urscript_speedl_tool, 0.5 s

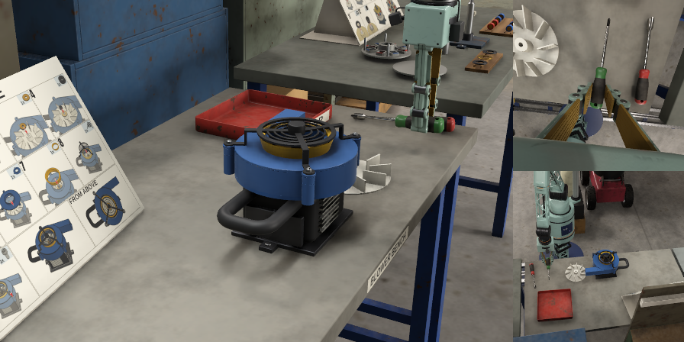R 349 533 1496, 0 100 0, 47 0 88, 32. Base. Camera 603, 0 40 92, 100 0 0

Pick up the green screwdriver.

speedl(in_tool([-0.034, -0.142, -0.077, 0.08, -0.47, 0.38]), a=5)
rq_move(255)
set_base([0.000, 0.000, 0.000])
